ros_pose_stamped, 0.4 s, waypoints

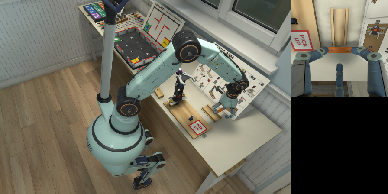R 464 -171 835, 1 0 -100, 92 -40 0, 60, tips 0 -41 146, 35 22 147, -28 16 145. Base. Camera -239 -599 1734, 29 59 -75, 91 -42 2
pose: {position: {x: 0.4642, y: -0.1707, z: 0.8353}, orientation: {x: -0.836, y: -0.549, z: -0.004, w: 0.000}}
gripper: {position: 0.0599}
thumb: {thumb_x: 0.0000, thumb_y: -0.0405, thumb_z: 0.1465}
index: {index_x: 0.0346, index_y: 0.0220, index_z: 0.1466}
middle: {middle_x: -0.0278, middle_y: 0.0164, middle_z: 0.1449}
base: {forward: 0.0000, left: 0.0000, turn_left: 0.000}

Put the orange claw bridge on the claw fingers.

pose: {position: {x: 0.4639, y: -0.1704, z: 0.9321}, orientation: {x: -0.836, y: -0.549, z: -0.003, w: 0.001}}
gripper: {position: 0.0453}
thumb: {thumb_x: 0.0000, thumb_y: -0.0344, thumb_z: 0.1454}
index: {index_x: 0.0292, index_y: 0.0136, index_z: 0.1449}
middle: {middle_x: -0.0275, middle_y: 0.0163, middle_z: 0.1448}
base: {forward: -0.0001, left: 0.0001, turn_left: 0.000}
